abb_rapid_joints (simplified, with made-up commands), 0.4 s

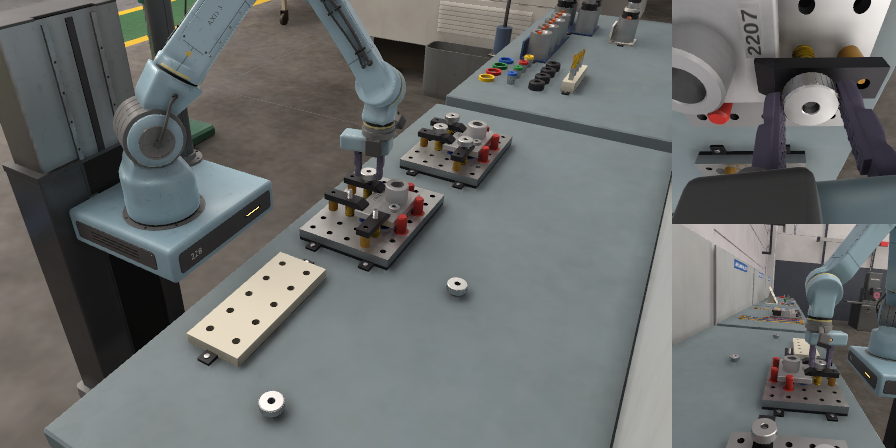R joints -60 35 -28 117 18 40 81, 409 283 90, 0 1 -100, -98 -20 0, 35. Torso joints 503. Base. Camera 871 -672 667, -42 72 -56, 86 51 0
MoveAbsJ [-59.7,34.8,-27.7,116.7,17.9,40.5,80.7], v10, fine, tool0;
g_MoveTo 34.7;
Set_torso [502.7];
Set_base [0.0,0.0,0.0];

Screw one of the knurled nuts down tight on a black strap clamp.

MoveAbsJ [-70.1,38.4,-43.8,119.2,31.6,45.3,116.1], v200, fine, tool0;
g_MoveTo 0.0;
